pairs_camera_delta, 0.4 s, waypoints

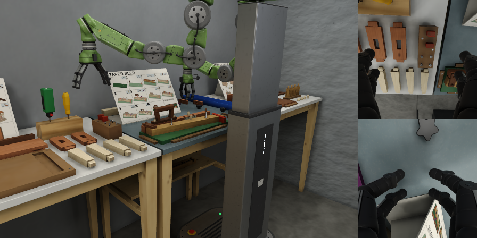R 52 -143 1802, -1 97 26, 47 23 -85, 37, tips 18 -27 146, 18 26 147, -18 27 147, -18 -26 147. L -392 -159 1253, -1 96 27, 73 -18 66, 126, tips 18 74 147, 18 -74 147, -18 -74 147, -18 74 147. Base. Camera 436, 1 -96 -27

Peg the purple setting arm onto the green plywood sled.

R: position x=-95 y=+0 z=+132 rotation rx=+0.8 ry=+4.3 rz=+0.9 grip=-1 thumb thumb_x=+0 thumb_y=+0 thumb_z=+1 index index_x=+0 index_y=+0 index_z=+0 middle middle_x=+0 middle_y=-1 middle_z=+0 ring ring_x=+0 ring_y=+0 ring_z=+0 | L: position x=+0 y=+0 z=+0 | base forward=+0 left=+0 turn_left=+0.0
